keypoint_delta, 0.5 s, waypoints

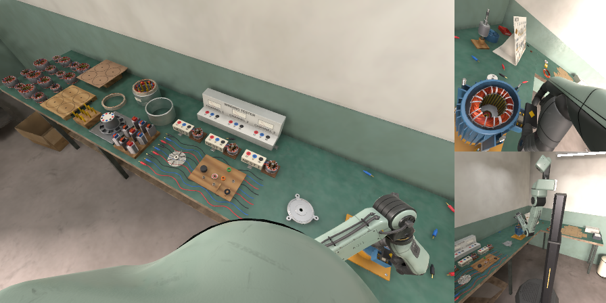R 533 745 108, 0 100 -1, 75 -1 -66, 29, tips 21 24 130, 22 89 131, 8 54 76, -13 52 68. Base. Head 19 54. Camera 923, 0 81 58, 100 0 0

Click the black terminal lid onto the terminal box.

R503522498515501489491501508t500506498i501493498m500500500r500500500 B500500500 E499500
